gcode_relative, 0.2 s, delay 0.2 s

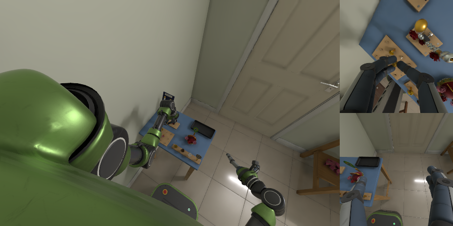R 465 -189 275, 76 11 -64, 14 -99 0, 126, tips 0 -75 146, 12 74 147, -12 74 147. L 521 333 124, -15 27 -95, 58 -76 -31, 1, tips 0 10 146, 12 -8 146, -12 -9 147. Base. Head 32 56. Camera 93 39 1024, 47 30 -83, 54 -84 0

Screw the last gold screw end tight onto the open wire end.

T2 G91 G1 X20.7 Y-9.1 Z15.2 A-3.8 B-4.3 C12.9 S0.0
